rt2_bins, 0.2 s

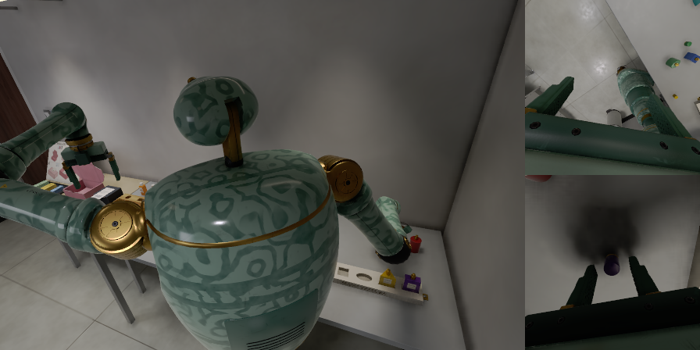R 213 -590 36, 2 1 -100, -80 61 -1, 49. L 429 390 504, 0 0 -100, 0 -100 0, 110. Base. Camera -462 75 899, 84 -23 -49, -30 -95 -8

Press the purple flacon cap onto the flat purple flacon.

0 129 128 118 127 127 130 235 128 128 128 128 128 128 0 128 128 128
